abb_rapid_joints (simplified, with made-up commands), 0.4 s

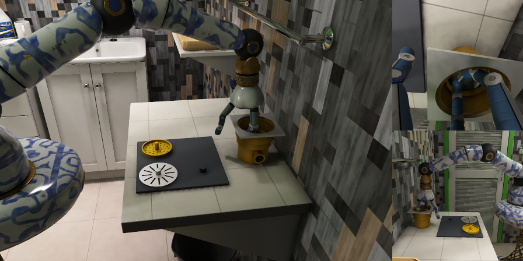R joints -23 59 -29 58 24 65 24, 678 95 80, 6 -3 -100, 90 -44 7, 59, tips 0 -82 147, 13 8 147, -14 7 148. Torso joints 511. Base. Camera 349 -609 528, 21 84 -50, 97 -24 1
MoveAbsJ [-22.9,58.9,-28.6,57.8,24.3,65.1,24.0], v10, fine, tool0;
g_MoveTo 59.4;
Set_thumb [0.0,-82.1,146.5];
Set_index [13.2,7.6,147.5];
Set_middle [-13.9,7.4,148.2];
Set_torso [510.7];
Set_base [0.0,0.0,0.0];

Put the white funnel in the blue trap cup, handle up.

MoveAbsJ [-22.9,58.9,-28.6,57.9,24.3,65.0,24.0], v10, fine, tool0;
g_MoveTo 57.3;
Set_thumb [0.0,-81.8,146.7];
Set_index [18.2,10.7,147.5];
Set_middle [-18.9,10.4,148.2];
Set_base [0.1,0.1,0.0];
